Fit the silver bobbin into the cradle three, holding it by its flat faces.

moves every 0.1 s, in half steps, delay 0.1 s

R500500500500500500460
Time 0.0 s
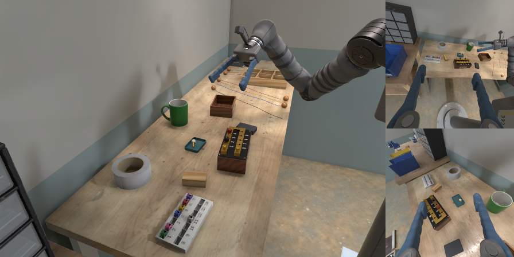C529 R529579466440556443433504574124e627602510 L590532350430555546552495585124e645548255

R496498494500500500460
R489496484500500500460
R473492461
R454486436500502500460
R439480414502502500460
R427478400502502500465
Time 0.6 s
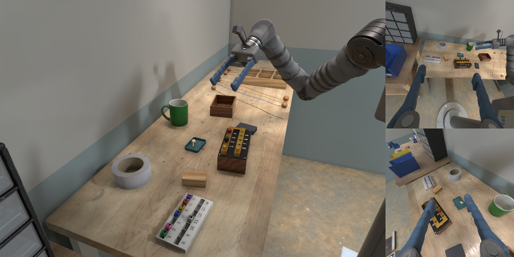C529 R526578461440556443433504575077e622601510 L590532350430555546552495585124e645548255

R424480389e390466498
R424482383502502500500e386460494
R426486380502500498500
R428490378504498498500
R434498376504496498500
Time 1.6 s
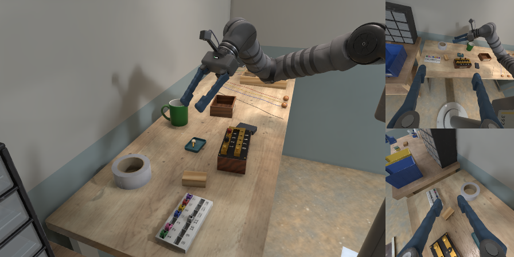C529 R498577409445563445430502572042e574578502 L590532350430555546552495585124e645547255

R504578382516478489500
R512586386516476489500
R516590390518476489500
R511590394518476489500
R505588400518476489500
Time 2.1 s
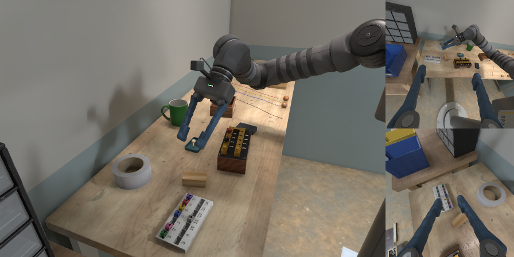C529 R499592388458573446421500562042e563581488 L590532350430555546552495585124e645547255

R499588404516478489500
R495584410516480489500e465522405
R491578418514482490500e471518407
R490562434512486492500e477512421
R490544452510490496500
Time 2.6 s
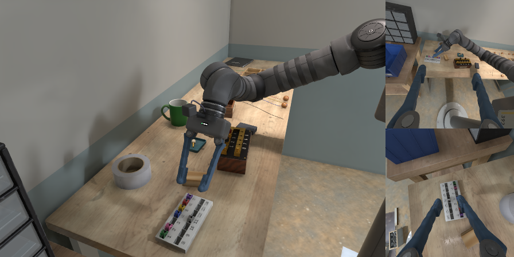C529 R499610368473582450413500548042e555585469 L590532350430555546552495585124e645547255

R493526472506494498500
hold
hold
hold
hold
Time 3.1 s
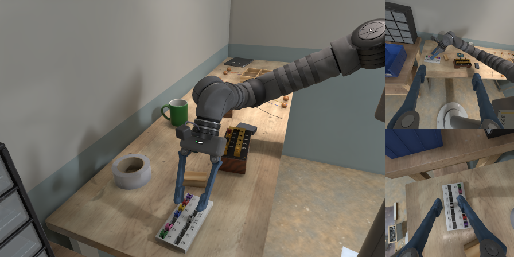C529 R498616362477585453410500544042e553586461 L590532350430555546552495585124e645548255

hold
R500500500
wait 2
R498506500500500500480
R498514500
R498528500500502500500
R498540498
R498546500
R498544500
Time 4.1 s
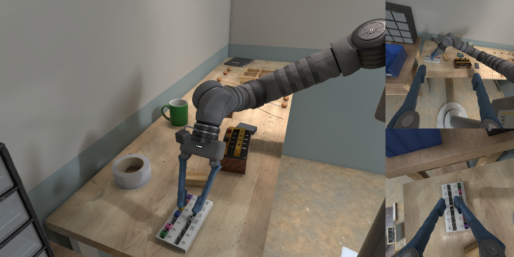C529 R497620362476585453411500545022e555588461 L590532350430555546552495585124e645548255

R498536500
R500530500
R500520500
R500514500
hold
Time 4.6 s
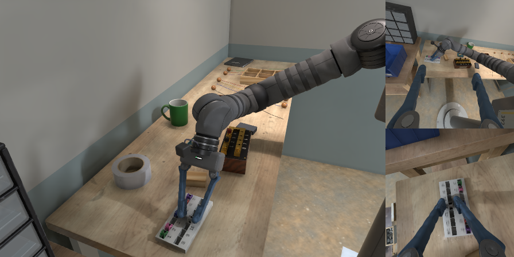C529 R497627362476585453411500545022e556591461 L590532350430555546552495585124e645548255

hold
hold
R500500500500500500478
hold
hold
hold
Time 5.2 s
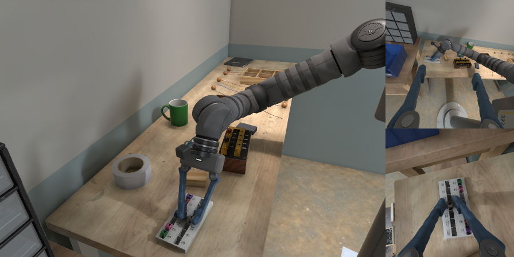C529 R497628362476585453411500545011e556591461 L590532350430555546552495585124e645548255

hold
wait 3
R500496500
R500492500
R500484500
R500478500
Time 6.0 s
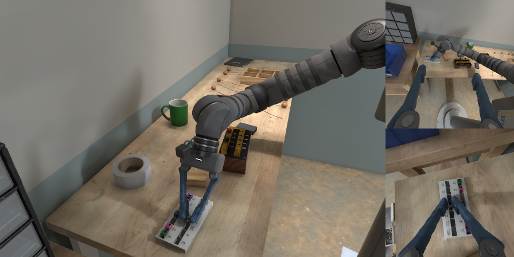C529 R497627362476585453411500545010e556590461 L590532350430555546552495585124e645548255

R494468500500500502500
R484464499504500506500e480468501
R462470497508500514500e474458495
R444484496513500522500e472454491
R444504496511500522500e480470487
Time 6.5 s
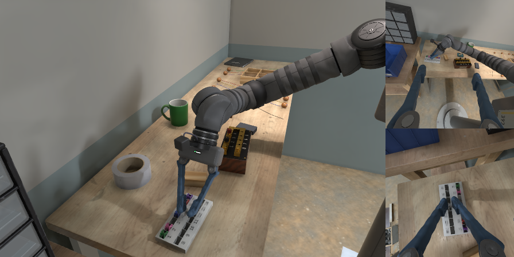C529 R495621362473585454411496545010e553586461 L590532350430555546552495585124e645548255

R456516499509500518500
R474520499506500512500
R488516500
hold
hold
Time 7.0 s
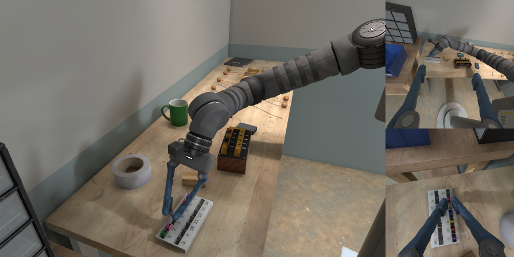C529 R486623361463584459412483544010e551583459 L590532350430555546552495585124e645548255

hold
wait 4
R500502500
R500504500
R500506500
R500506500
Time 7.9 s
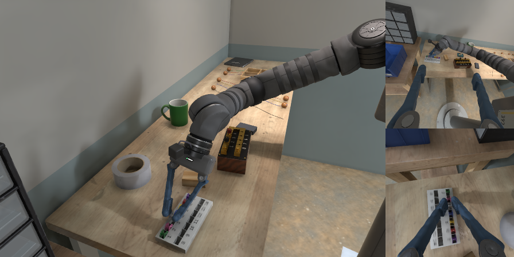C529 R486624361463584459412483544010e551583459 L590532350430555546552495585124e645548255

R502506498
hold
R504502498
R504502498498502500500
R504502498496502496500
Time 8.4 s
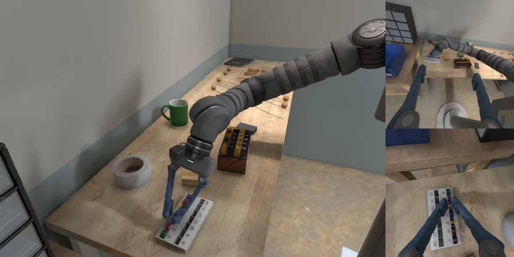C529 R487625361463584459412483544010e552584459 L590532350430555546552495585124e645548255

R500504500494500490500
R498504500493500484500
R496506502491500480500
R496506502491500480500
R498510502491500484500
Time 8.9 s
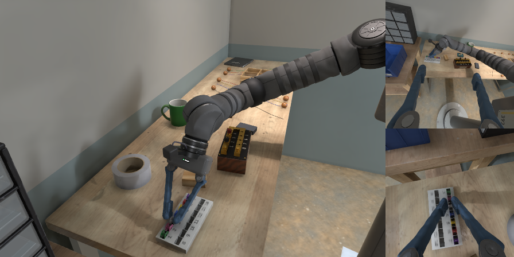C529 R487626361471585456411493545010e551584458 L590532350430555546552495585124e645548255

R498508500492500488500
R500508500
R500508500
R500506500
hold
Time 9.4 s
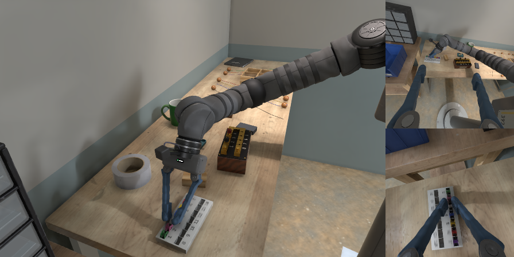C529 R486628361477585452411501545010e552584458 L590532350430555546552495585124e645548255

hold
R500502500500500500510
R500502500500500500509
hold
hold
R500500500
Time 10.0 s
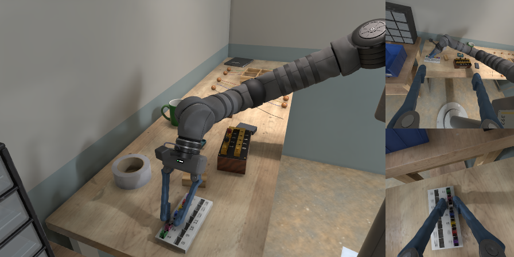C529 R486628361477585452411501545019e552585458 L590532350430555546552495585124e645548255

R500494500
R500488500
R500474500
R500460502500500500540
R502440506500500500540
R506426514500500500540
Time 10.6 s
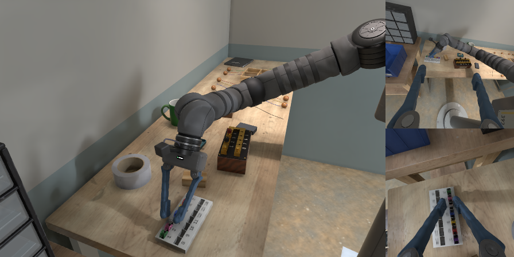C529 R487624361477585452411501545019e551583458 L590532350430555546552495585124e645548255

R515414528500500500540
R523406541500500500522
R524406549
R525414547
R519436537
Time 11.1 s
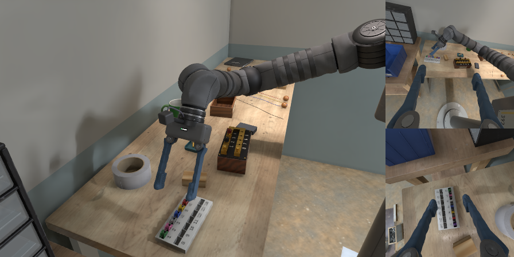C529 R490605368476585452411500546070e549573467 L590532350430555546552495585124e645548255

R513456524e501484518
R508476512
hold
R502496502
hold
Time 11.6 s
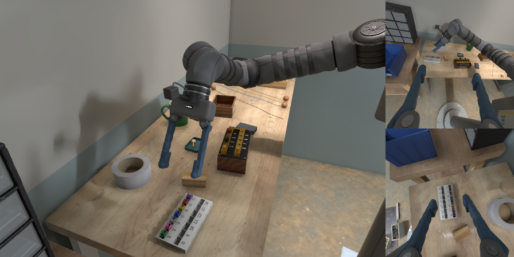C529 R492598372476585452411501546070e549571470 L590532350430555546552495585124e645548255

hold
hold
hold
hold
hold
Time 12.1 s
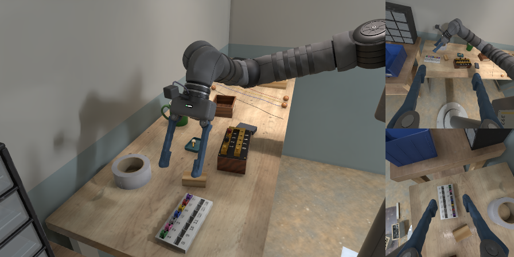C529 R492598372476585452411501546070e549571470 L590532350430555546552495585124e645548255

hold
hold
hold
hold
hold
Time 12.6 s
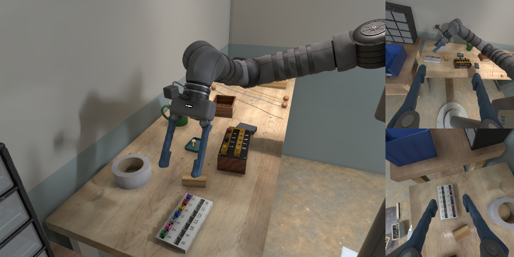C529 R492598372476585452411501546070e549571470 L590532350430555546552495585124e645548255

done
